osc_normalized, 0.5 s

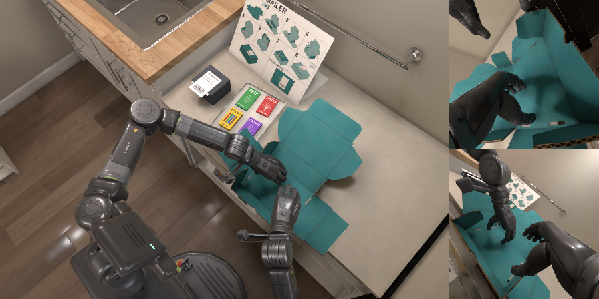R 472 -46 905, 37 25 -90, 75 49 44, 75, tips 15 2 124, 21 91 125, 4 92 125, -13 92 122, -27 91 108. L 543 77 799, 23 8 -97, -32 95 0, 64, tips 15 -7 125, 21 -85 125, 5 -87 125, -12 -87 122, -27 -88 109. Base. Camera 177 -246 1979, 24 39 -89, 75 -66 -9

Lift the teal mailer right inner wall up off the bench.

[-0.298, -0.006, -0.242, 0.239, -0.427, -0.213, -0.57, 0.000, 0.000, 0.000, 0.000, 0.000, 0.000, 0.000, 0.000, 0.000, 0.000, 0.000, 0.000, 0.000, 0.000, 0.000, -0.004, -0.001, 0.003, 0.000, 0.000, 0.000, -0.02, 0.000, 0.000, 0.000, 0.003, -0.007, 0.000, 0.000, 0.000, 0.000, 0.000, 0.000, 0.000, 0.000, 0.000, 0.000, 0.000, 0.000, 0.000]
